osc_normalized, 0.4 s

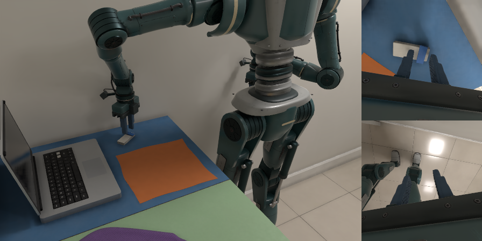R 232 -162 833, 0 0 -100, 35 -94 0, 44. L 265 445 818, 1 1 -100, 54 -84 0, 32. Base. Camera -709 776 1426, 75 -44 -49, -50 -86 0

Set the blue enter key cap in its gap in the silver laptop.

[0.000, 0.000, 0.000, 0.000, 0.000, 0.000, 0.19, 0.003, -0.005, -0.026, 0.000, 0.000, 0.000, 0.42, 0.000, 0.000, 0.000]
